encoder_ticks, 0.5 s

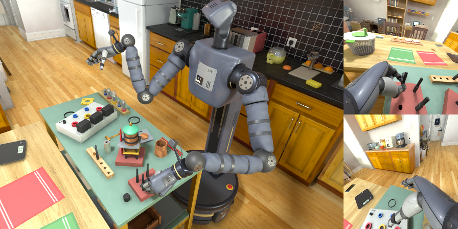R joints 42 5 34 130 -14 -108 43, 498 -460 1040, 72 15 -68, 21 -98 0, 96, tips 15 -12 123, 21 106 124, 4 106 125, -13 107 122, -28 104 102. L joints 21 41 -23 103 43 -47 61, 605 203 814, 24 -67 -70, -95 -32 -2, 0, tips 16 -38 124, 16 -59 125, 7 -45 62, -10 -43 56, -22 -42 50. Torso joints 611. Base. Camera 912 701 1547, -53 -63 -57, -79 61 6
2524,2109,2434,3522,1889,816,2536,96,15,-12,123,21,106,124,4,106,125,-13,107,122,-28,104,102,2284,2510,1782,3214,2541,1515,2745,0,16,-38,124,16,-59,125,7,-45,62,-10,-43,56,-22,-42,50,611,0,0,2048

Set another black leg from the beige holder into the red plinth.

2524,2109,2434,3522,1889,816,2536,96,15,-12,123,21,106,124,4,106,125,-13,107,122,-28,104,102,2281,2508,1781,3209,2541,1521,2742,0,17,-49,120,18,-48,121,7,-45,62,-10,-43,56,-21,-42,51,611,0,0,2048
